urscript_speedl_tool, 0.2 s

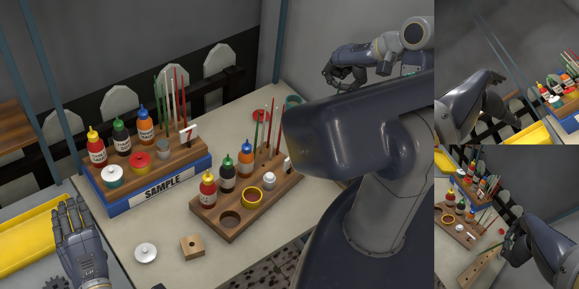R 281 757 847, -9 100 4, -83 -10 55, 0, tips 17 36 106, 19 51 108, 6 44 69, -9 40 61, -20 39 55. L -255 816 506, -35 50 79, 20 87 -46, 96, tips 15 12 123, 21 -106 124, 4 -106 125, -13 -107 122, -28 -104 102. Base. Camera 1070, 0 75 66, 100 0 0

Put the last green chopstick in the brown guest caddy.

speedl(in_tool([0.142, 0.081, -0.076, -0.01, 0.06, -0.71]), a=5) # right
rq_move(255) # right
set_thumb([0.000, 0.000, 0.000]) # right
set_index([0.000, 0.000, 0.000]) # right
set_middle([0.000, 0.000, 0.000]) # right
set_ring([0.000, 0.000, 0.000]) # right
set_little([0.000, 0.000, 0.000]) # right
speedl(in_tool([0.001, 0.000, -0.001, 0.00, 0.00, 0.00]), a=5) # left
rq_move(0) # left
set_thumb([0.000, 0.000, 0.000]) # left
set_index([0.000, 0.000, 0.000]) # left
set_middle([0.000, 0.000, 0.000]) # left
set_ring([0.000, 0.000, 0.000]) # left
set_little([0.000, 0.000, 0.000]) # left
set_base([0.000, 0.000, 0.00])
